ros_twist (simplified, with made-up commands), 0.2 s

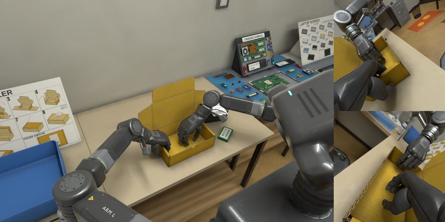R 521 -126 799, 0 -2 -100, -3 100 -2, 26, tips 15 26 124, 21 67 126, 4 68 125, -12 67 121, -28 69 109. L 512 29 806, 0 -8 -100, 3 100 -8, 4, tips 16 -40 121, 21 -59 125, 4 -59 124, -13 -58 122, -28 -59 109. Base. Camera -29 321 1566, 66 -38 -65, -48 -88 2

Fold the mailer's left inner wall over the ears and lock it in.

right_twist: {linear: {x: 0.000, y: 0.000, z: 0.000}, angular: {x: 0.00, y: 0.00, z: 0.00}}
right_gripper: {position: 0.033}
right_thumb: {thumb_x: 0.000, thumb_y: 0.000, thumb_z: 0.000}
right_index: {index_x: 0.000, index_y: 0.001, index_z: -0.005}
right_middle: {middle_x: 0.000, middle_y: 0.000, middle_z: 0.000}
right_ring: {ring_x: 0.000, ring_y: 0.000, ring_z: 0.000}
right_little: {little_x: 0.000, little_y: 0.000, little_z: 0.000}
left_twist: {linear: {x: 0.000, y: 0.000, z: 0.000}, angular: {x: 0.00, y: 0.00, z: 0.00}}
left_gripper: {position: 0.000}
left_thumb: {thumb_x: 0.001, thumb_y: -0.005, thumb_z: 0.000}
left_index: {index_x: -0.001, index_y: 0.015, index_z: -0.006}
left_middle: {middle_x: -0.001, middle_y: 0.011, middle_z: -0.004}
left_ring: {ring_x: 0.002, ring_y: 0.013, ring_z: -0.006}
left_little: {little_x: 0.000, little_y: 0.014, little_z: 0.000}
cmd_vel: {linear: {x: 0.000, y: 0.000}, angular: {z: 0.00}}
